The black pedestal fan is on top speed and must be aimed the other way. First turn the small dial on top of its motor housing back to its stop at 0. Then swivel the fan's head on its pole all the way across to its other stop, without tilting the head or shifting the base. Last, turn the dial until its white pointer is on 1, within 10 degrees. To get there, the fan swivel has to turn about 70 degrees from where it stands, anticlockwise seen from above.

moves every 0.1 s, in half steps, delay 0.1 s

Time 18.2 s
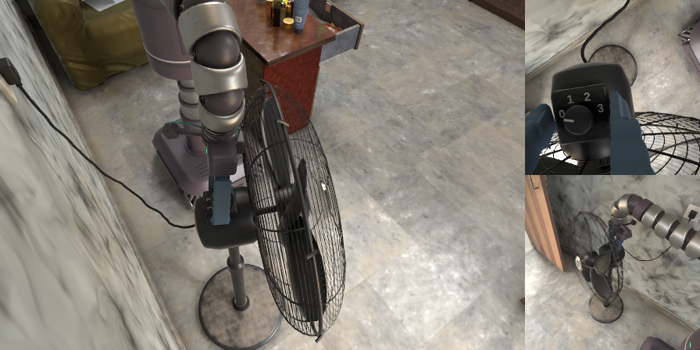C555 R475672355488599496483502598073e463584411

hold
hold
R498498502500494502500
R498498500500488502500
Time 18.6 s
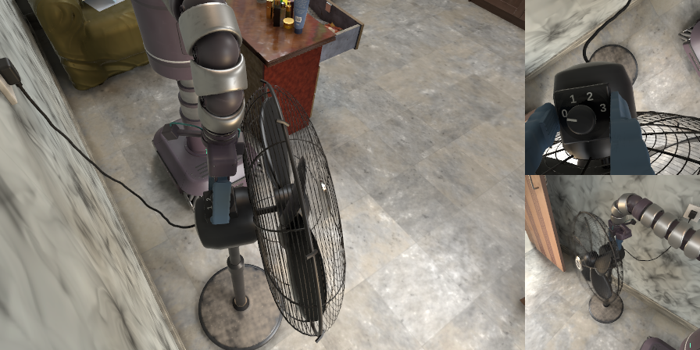C555 R475672355488599496483502598072e464583411

R494498497500478500500
R495498495500470500500
R495498497500474500500
R496498499500482500500
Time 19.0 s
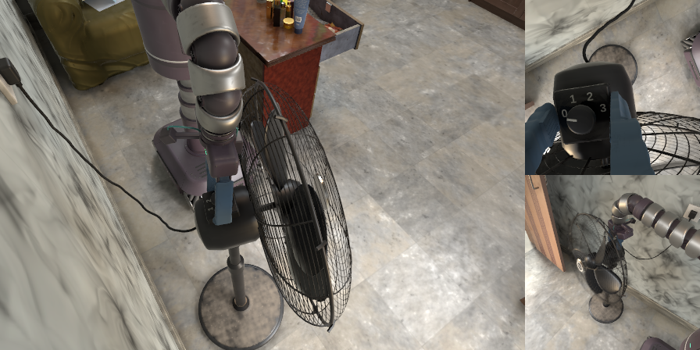C555 R474672354488599495470502595072e463582411

R498498499500488500500
R498498499498486499500
R498498499497484501500
R497498497500480500500
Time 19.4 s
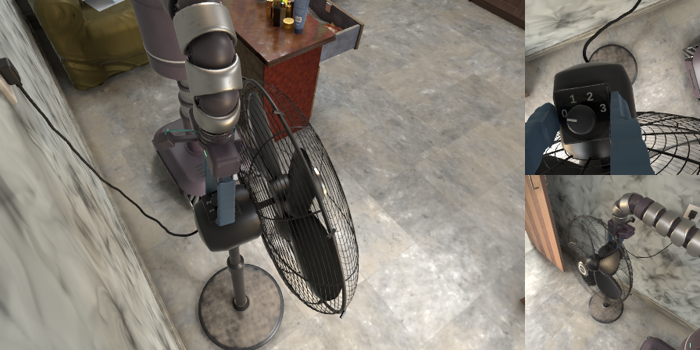C555 R474672353489599494461502592072e461581411

R496498494500472500500
R495498491500462500500
R496498491498460499500
R497500491498462499500
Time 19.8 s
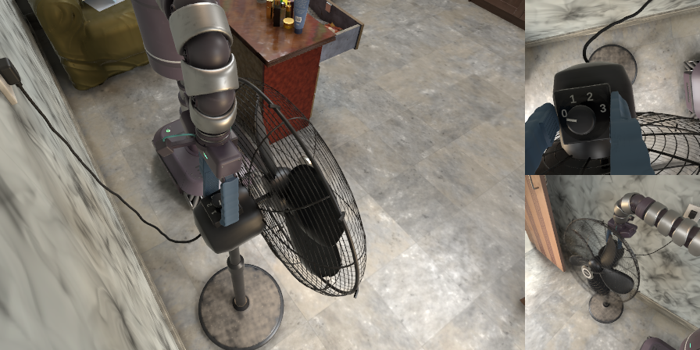C555 R473672352490599492444501583072e460581411

R497498490500462500500
R498498490500462500500
R499498490500462500500
R500500490499462498500
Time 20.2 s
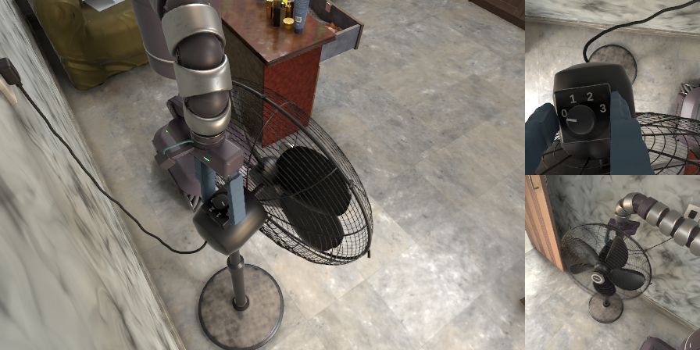C555 R472672349493599489422501563072e457582411

R503500491499462498500
R504498491500464500500
R504498494502468499500
R504500494500472500500e500510494
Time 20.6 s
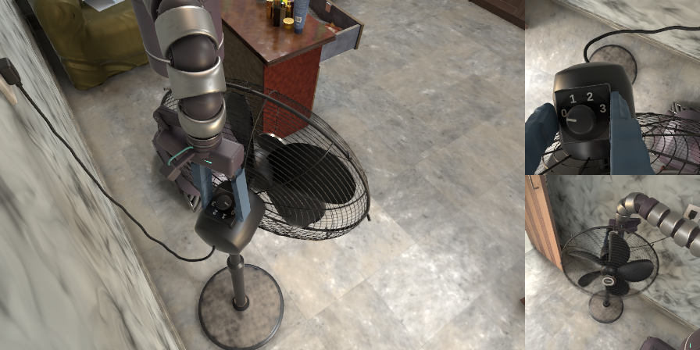C555 R472672346496599487408501539073e455584410

R503500497499478498500
R503500497499482498500
R504498499500484500500e503498495
R504498499500486500500
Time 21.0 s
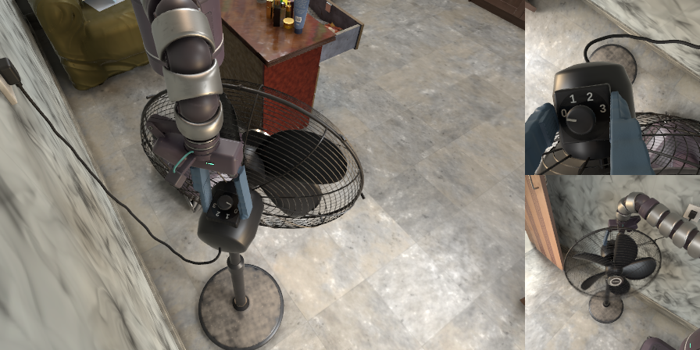C555 R473672344498599487403501523073e455585409

R504498501500488500500
R502498502500490500500
R502498502
hold
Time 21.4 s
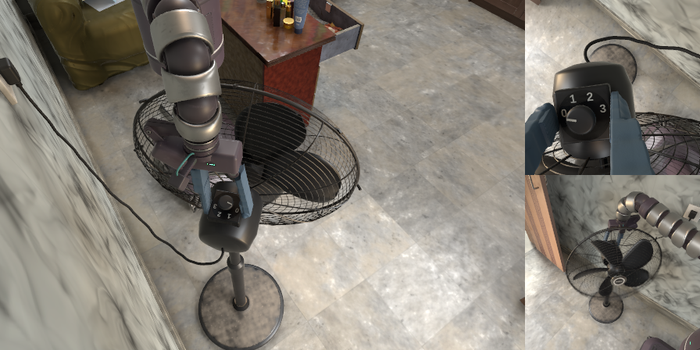C555 R473672344499599487401501516073e455585409

hold
hold
hold
hold
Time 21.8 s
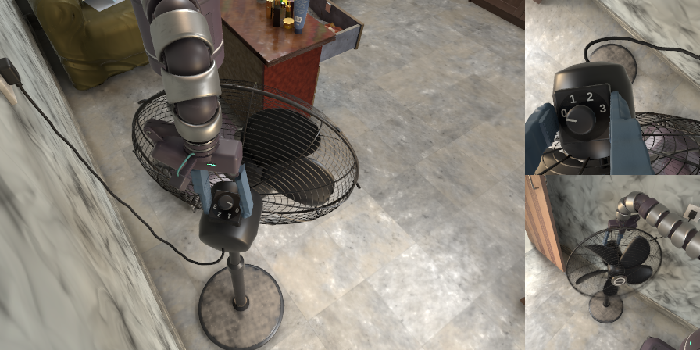C555 R473672344499599487401501515073e455585409

R502498502500496498510
R502498502500496498508
R503498504
R503498504
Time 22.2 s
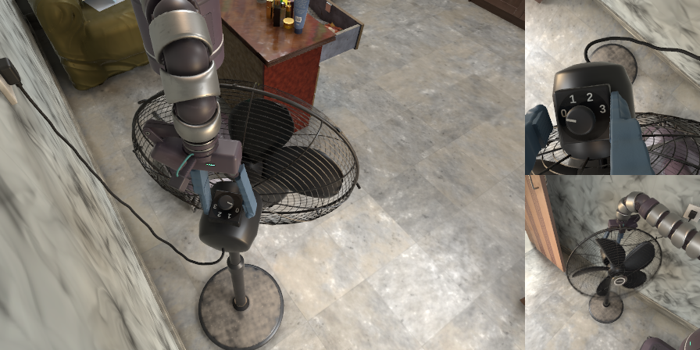C555 R473672344500599487401502514081e455586409

hold
R501488504500502500500
R497476505500504500500
R496466501496496499500
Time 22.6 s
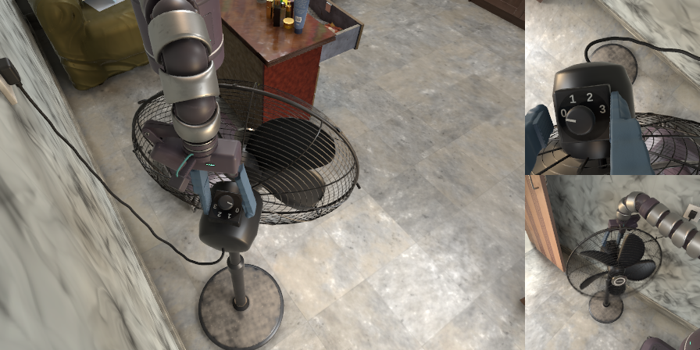C555 R473671344500599487401502514081e455585409

R499462494493486495495
R507466489489476493500
R517480486487466493482
R524494491486462493500
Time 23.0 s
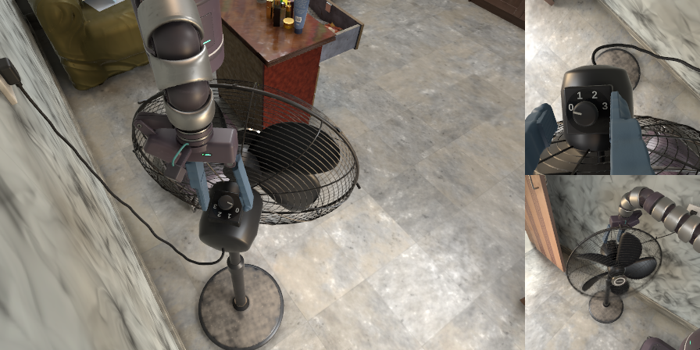C555 R473664342504598482400505505076e451577410

R528498491484464494480
R522502496486472495500
R514510498490480496478
R505508503
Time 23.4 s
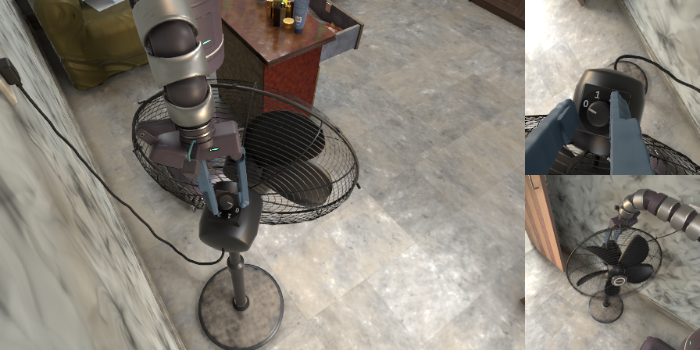C555 R479665340513596475403507478046e447576413

hold
hold
hold
R501500502504506501493
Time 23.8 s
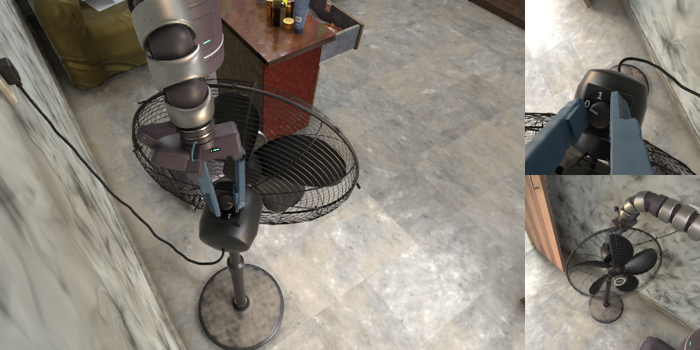C555 R479666340514595474404507474033e446577413

R501500504512516503504
R500500508513530505500
R498500508509542506500
R499498510503550506500
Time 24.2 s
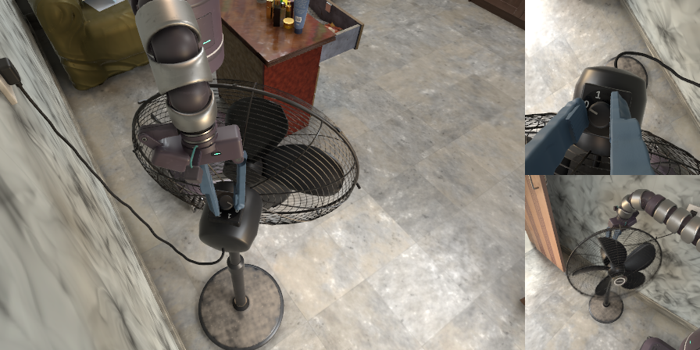C555 R478666340510597480401507486033e450580411

R497498510502550506500
R498498510502548506500
R499498510503548506500
R500498510501544506500
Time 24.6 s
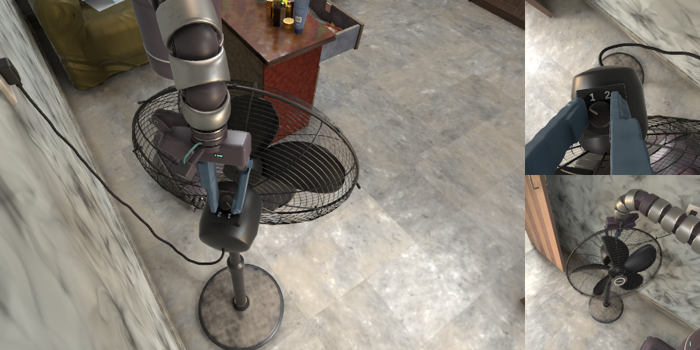C555 R478666342499598481403504522033e458578411

R501498508502538506500e545526496
R502498506500524504500e532522498
R504498505500510504500
R501498502
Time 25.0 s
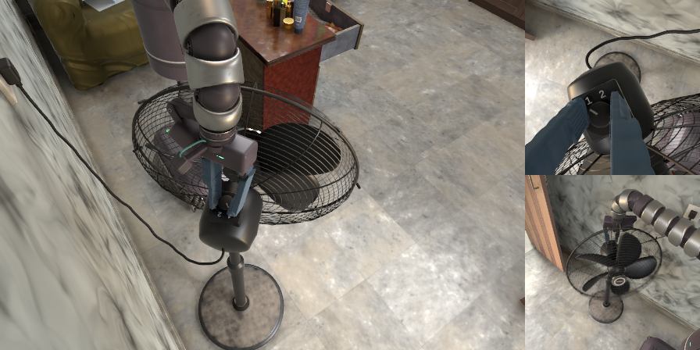C555 R477666343492598483412501547033e464579411

hold
hold
hold
R504498503
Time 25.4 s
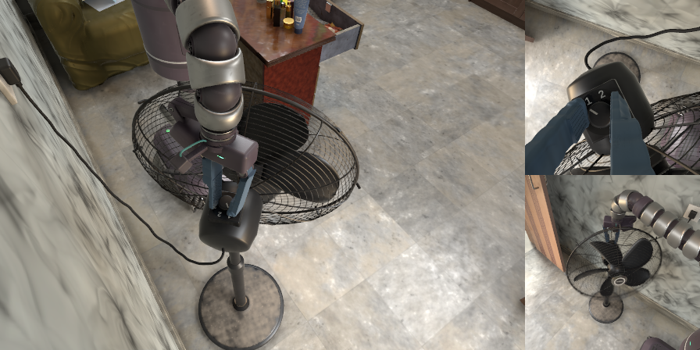C555 R477666343492598483412501547032e464581411

hold
R501496502500500500500
hold
hold
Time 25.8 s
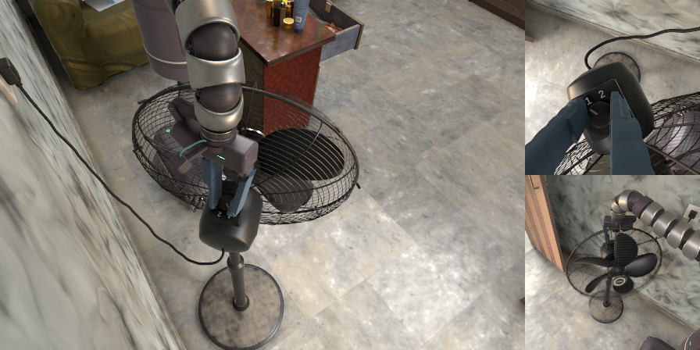C555 R477666343492598483412501547032e464581411

hold
R499496503500500500500
hold
hold
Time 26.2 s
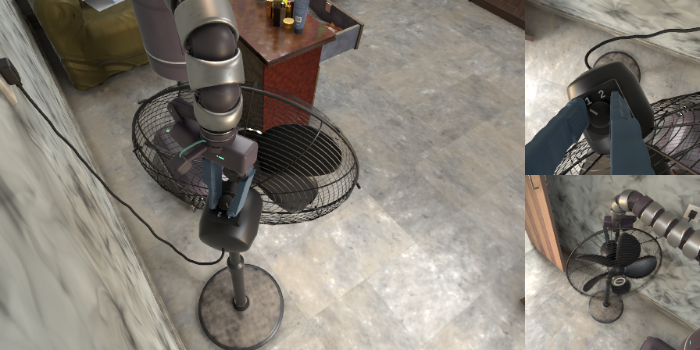C555 R477666343492598484412501547033e464581411

hold
R499496503500500500500
hold
hold
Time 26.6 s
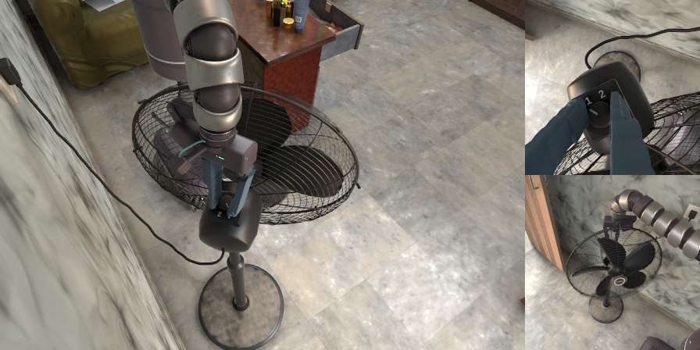C555 R477666343493598484412501547033e464581411

hold
hold
R499496503500500500514
hold
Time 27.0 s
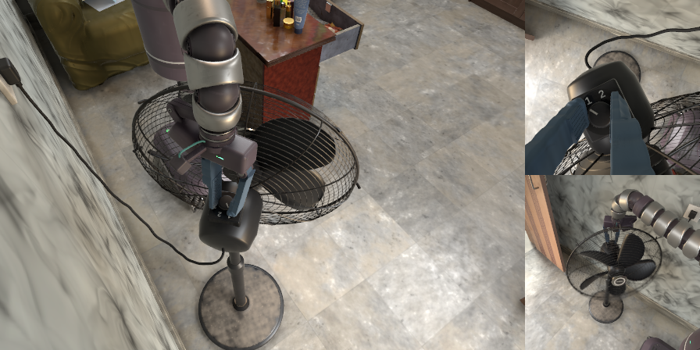C555 R477666343493598484412501547033e464581411

hold
hold
R500490504499500503500
R496478505498498505500
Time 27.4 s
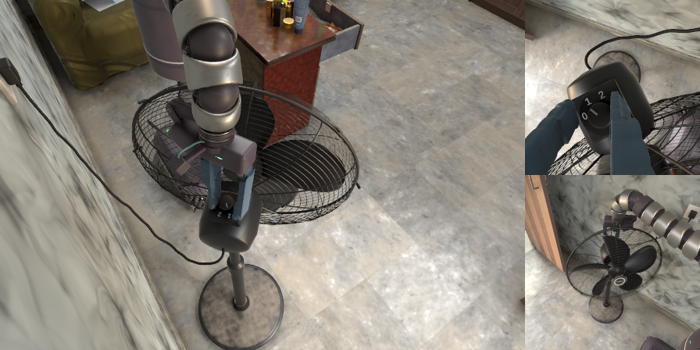C555 R477666343493598484412501547047e463581410

R492458502497488506530
R489434497496478505500
R487416495494474505540
R482410494489476509540
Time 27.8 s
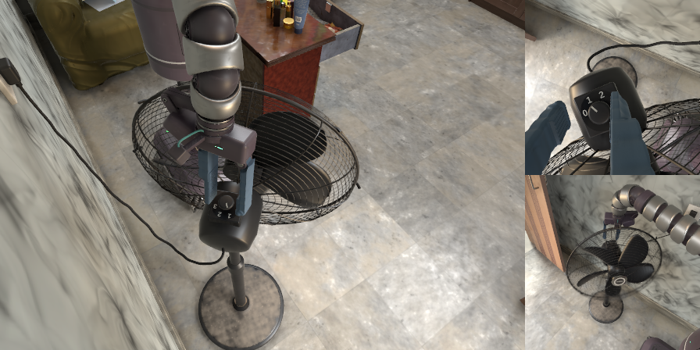C555 R475658342491598481408499539067e463572412

R479408495487484507529
R477406499489492504500
R475414499490498503500
R480430503494500502500
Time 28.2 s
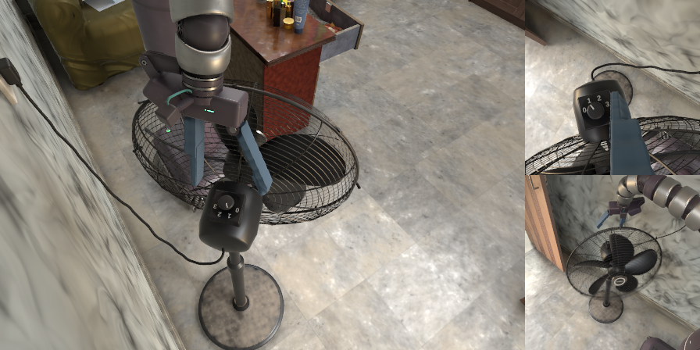C555 R471638341489595471404497527116e460552419

R486454504
R492480502
hold
hold
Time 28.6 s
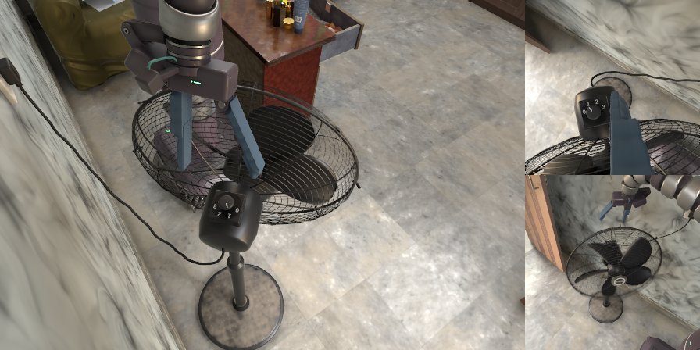C555 R468628340489594468404497527116e459545421

hold
hold
hold
hold
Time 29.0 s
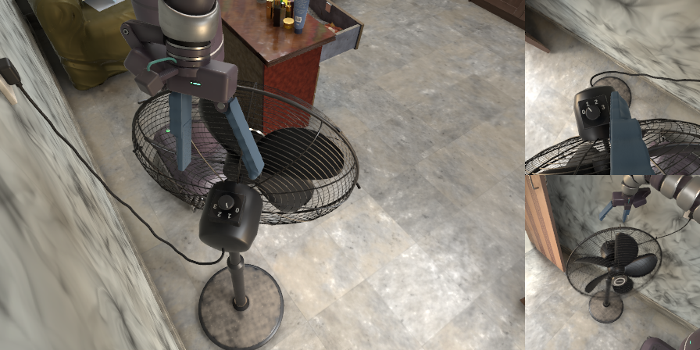C555 R467628340488594468404497527116e459546421

hold
hold
hold
R501496504
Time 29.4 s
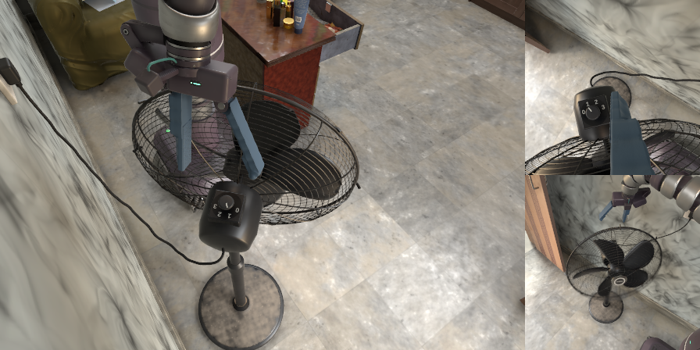C555 R467628340488594468404497527116e459546421

hold
hold
hold
hold
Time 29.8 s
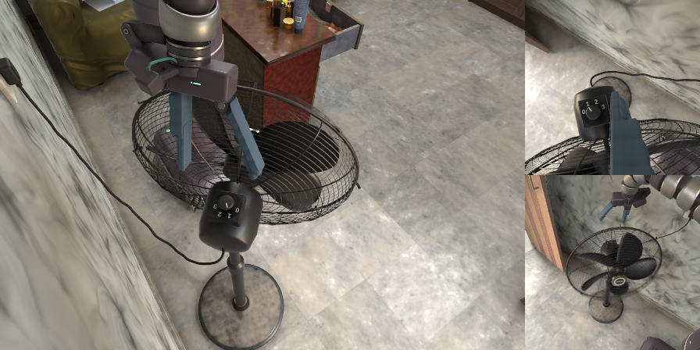C555 R468628340488594468404497527116e459546421

hold
hold
hold
hold
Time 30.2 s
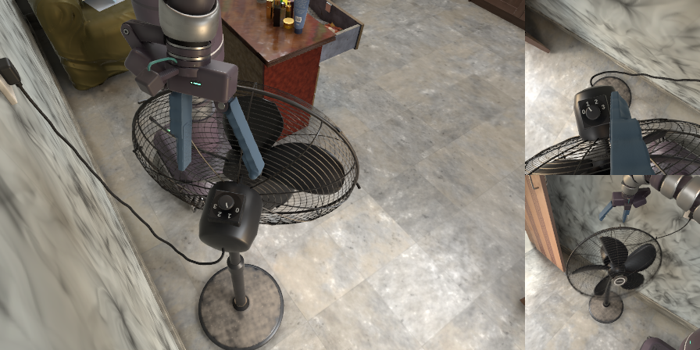C555 R468628340488594468404497527116e459546421

hold
hold
hold
hold
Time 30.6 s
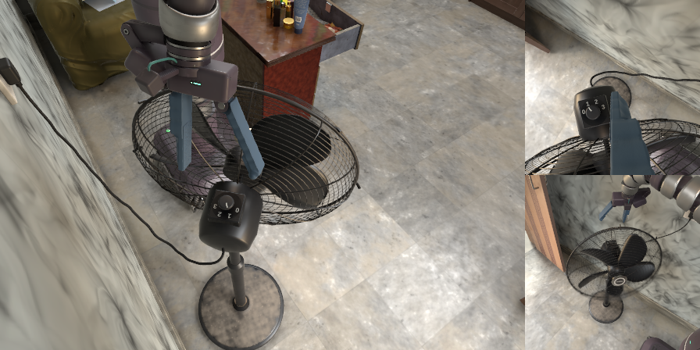C555 R468628340488594468404497527116e459546421

done
